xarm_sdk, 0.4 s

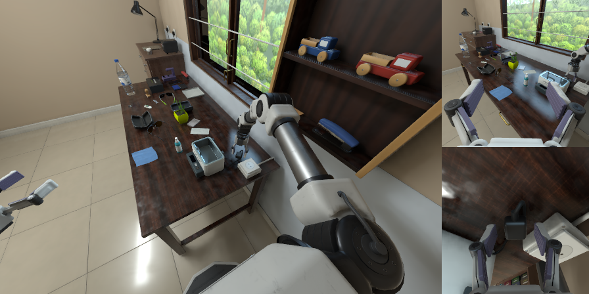R 612 -428 45, -11 14 -98, -77 -64 0, 61. L 536 275 407, 75 -65 -7, -66 -75 -2, 96. Camera 126 -38 741, 61 -33 -72, -47 -88 0
right.set_servo_cartesian([612.0, -428.1, 45.4, -179.8, 10.5, -50.0])
right.set_gripper_position(540)
left.set_servo_cartesian([535.6, 274.6, 407.3, -160.9, -85.7, -60.1])
left.set_gripper_position(850)

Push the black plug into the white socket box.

right.set_servo_cartesian([611.2, -427.5, 40.2, -179.9, 10.4, -50.0])
right.set_gripper_position(186)
left.set_servo_cartesian([536.3, 274.5, 407.0, -160.2, -85.7, -60.8])
